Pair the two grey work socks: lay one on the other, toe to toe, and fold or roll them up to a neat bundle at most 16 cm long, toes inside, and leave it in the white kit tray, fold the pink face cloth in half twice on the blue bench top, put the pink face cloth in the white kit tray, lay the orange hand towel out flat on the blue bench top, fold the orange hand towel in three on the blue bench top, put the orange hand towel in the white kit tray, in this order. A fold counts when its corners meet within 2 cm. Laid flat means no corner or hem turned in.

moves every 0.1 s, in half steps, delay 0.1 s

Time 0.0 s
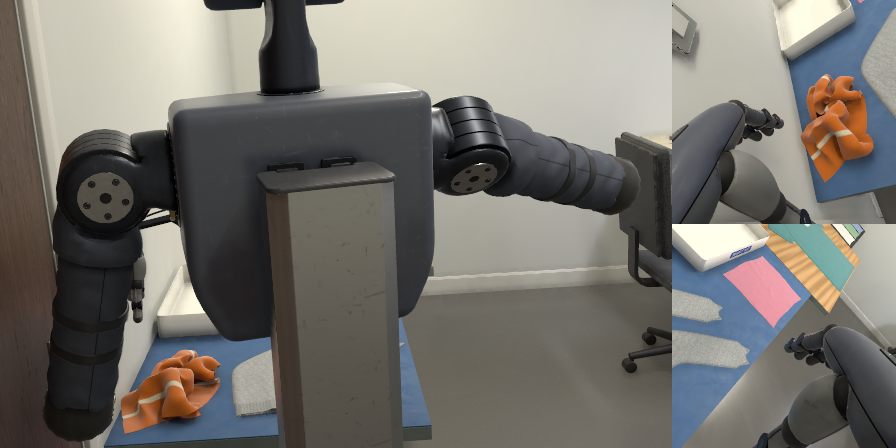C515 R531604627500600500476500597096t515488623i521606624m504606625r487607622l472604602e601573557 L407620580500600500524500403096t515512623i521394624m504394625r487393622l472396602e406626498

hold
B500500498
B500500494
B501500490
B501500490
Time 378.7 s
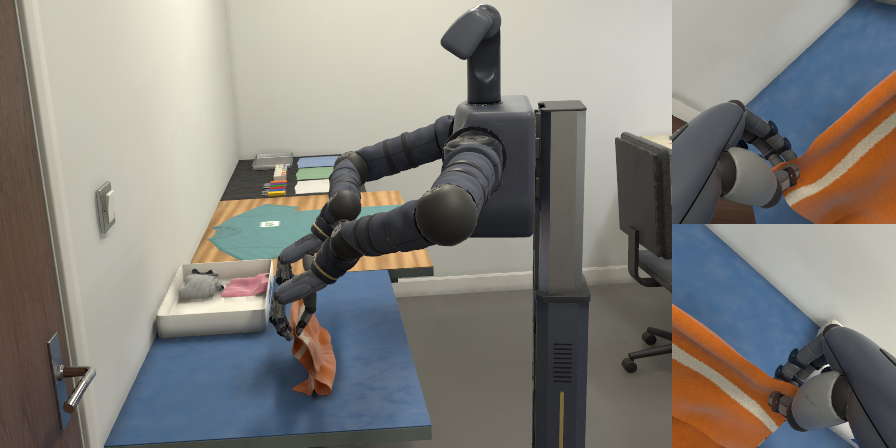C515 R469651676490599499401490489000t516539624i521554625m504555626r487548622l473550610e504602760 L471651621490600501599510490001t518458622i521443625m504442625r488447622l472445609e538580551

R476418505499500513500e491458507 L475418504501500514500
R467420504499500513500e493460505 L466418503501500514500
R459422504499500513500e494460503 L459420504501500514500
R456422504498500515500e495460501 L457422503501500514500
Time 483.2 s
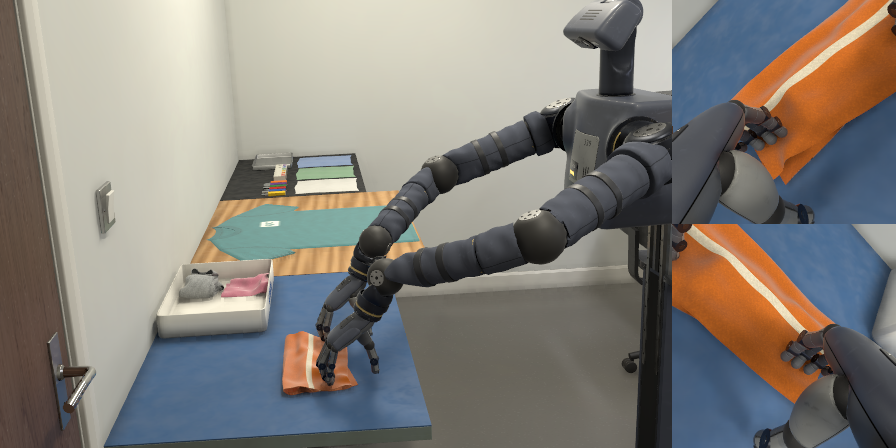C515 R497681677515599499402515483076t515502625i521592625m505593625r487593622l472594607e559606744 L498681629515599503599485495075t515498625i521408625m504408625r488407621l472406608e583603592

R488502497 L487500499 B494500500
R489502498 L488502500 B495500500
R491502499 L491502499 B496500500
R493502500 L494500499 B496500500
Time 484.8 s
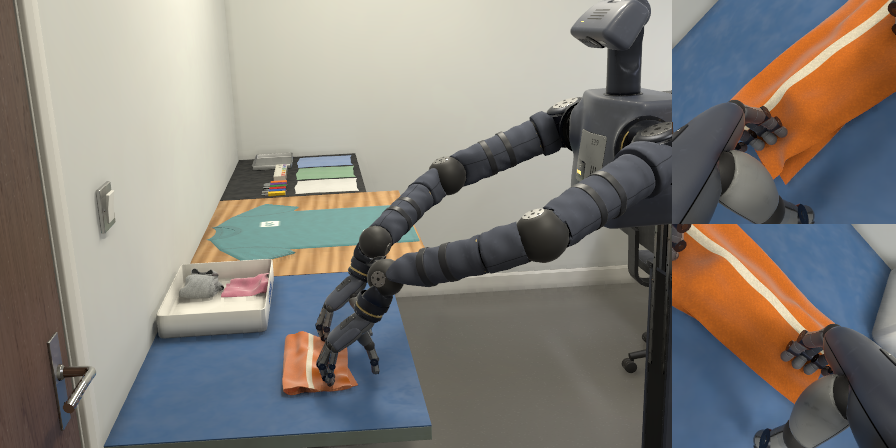C515 R497681676515599499402514483076t515502625i521592625m504592625r487593622l472594607e563606741 L498681629515599503599486495075t515498625i521408625m504408625r488407621l472406608e585604595

R500504500
Lm499500500
hold
L500504500m499500501
Rm500501500
Lm500499501
R503504499 L503504499
R519504499 L519504499
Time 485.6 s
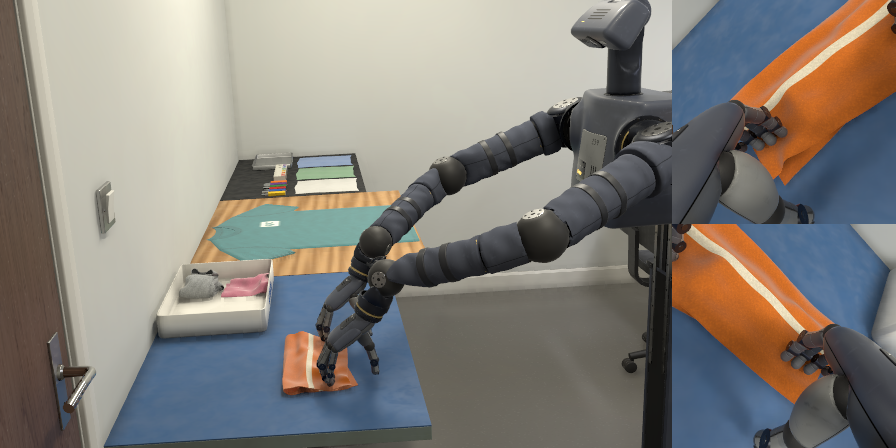C515 R497681676514599499402514484076t515502625i521592625m504592625r487593622l472594607e563606741 L498681629514599503599486495075t515498625i521408625m504408625r488407621l472406608e585604595

R538504502m500501501 L539504500
R553504501 L553504501
R559504502m499500501 L560504500
R561504503m499498501 L560504500m500501500
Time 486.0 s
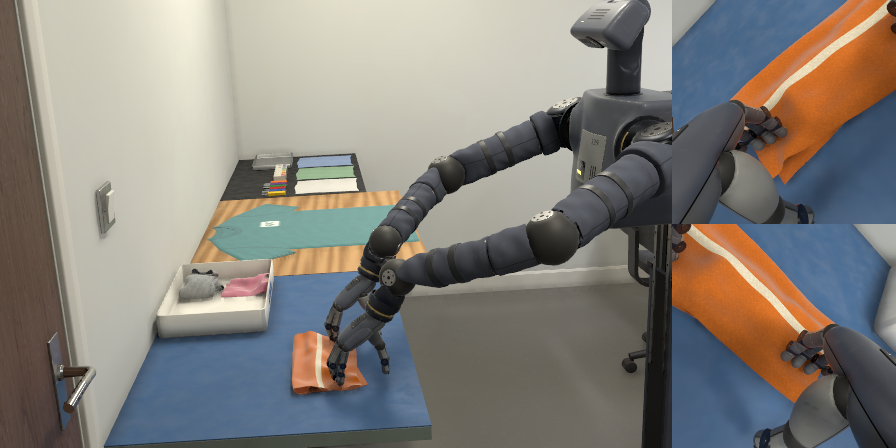C515 R506681676514599499402514484077t515502625i521593625m504594625r487593622l472594607e563607749 L507681630513599503599487495076t515498625i521408625m504406625r488407621l472406608e590604586

R559504502e502500532 L560504500m500502500
R559506502e502500524 L560502500
R559506502m500498500e505504524 L560502500
R562504501m501498500e506506522 L559502502
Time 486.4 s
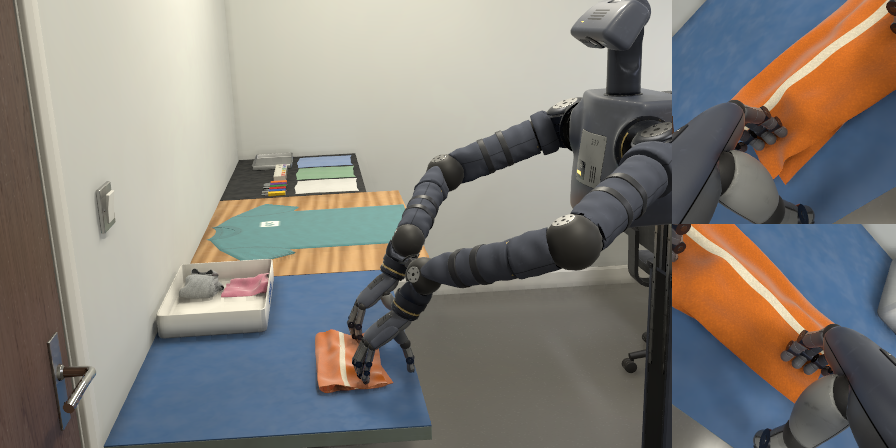C515 R518681677514599499402513484077t515502625i521593625m503594626r487593622l472594607e564607755 L520681630514599503599487495076t515498625i521408625m504407625r488407621l472406608e597603578

R562504501e505506519 L557502501
R559504502m501498500e506508517 L558502499
R559504502e505508515 L559502502m501501500
R559504502e505508512 L557502501
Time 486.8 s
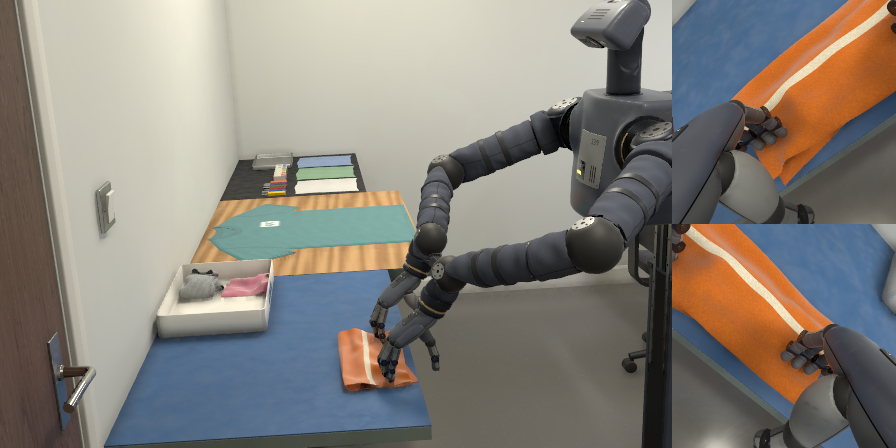C515 R529681677514599499402513484076t515502625i521593625m504592625r487593622l472594607e565608758 L531681630514599503599486495075t515498625i521408625m504407625r488407621l472406608e602603573

R555504502e506508510 L553502501
R536504502 L534502501
R513504501
Lm499501500
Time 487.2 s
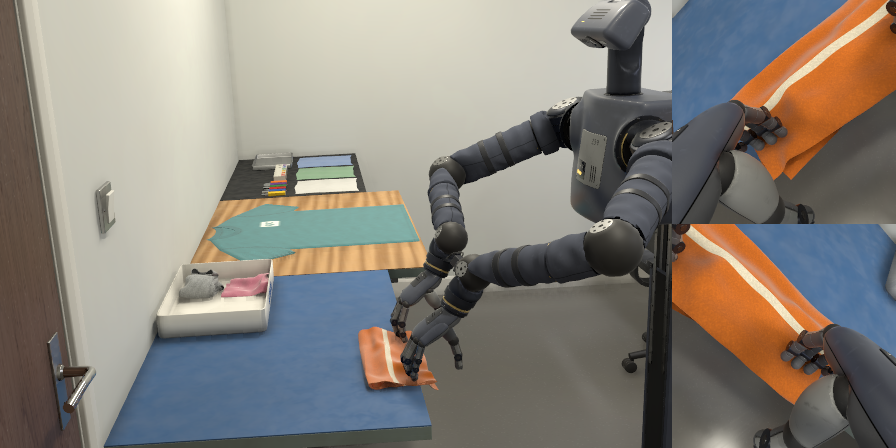C515 R540681677514599499402514484076t515502625i521592625m504592625r487593622l472594607e566610761 L541681630514599503599486495075t515498625i521408625m505408625r488407621l472406608e608603569

hold
Rm500500501
hold
R504498500499500502500t500506500i500494500m500495500r500494500l500495502 L501496498501500503500t500495499i500508500m500507500r500507500l500506502
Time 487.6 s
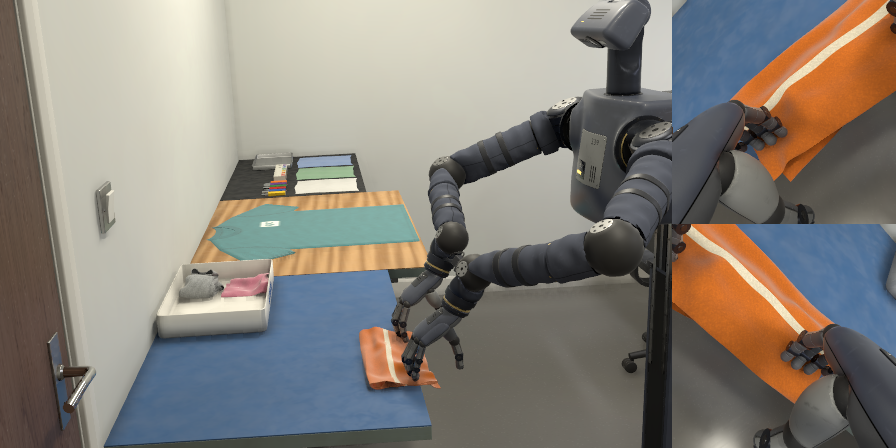C515 R540681677514599499402514484075t515502625i521592625m504591625r487593622l472594607e566610760 L541681630514599503599486495075t515498625i521408625m504408625r488407621l472406608e608603569

R507484500499502509500t500510500r500490500l500491502 L504480500499500509500t500490499i500513500m500512500r500513500l500511502
R509470501500502516500t500505500i500494500r500496500l500493502 L507468500499500518500t500489500i500513500m500512500r500513500l500511501
R513464501499502525500t500503500i500494500m500495500r500495500l500495500 L512464500498500527500t500499500i500501500m500502500r500507500e528494479
R520470502498502531500i500499500m500499500r500496500l500497500 L518470501500500532500t500494500i500502500m500501500r500505500l500505500e535500479
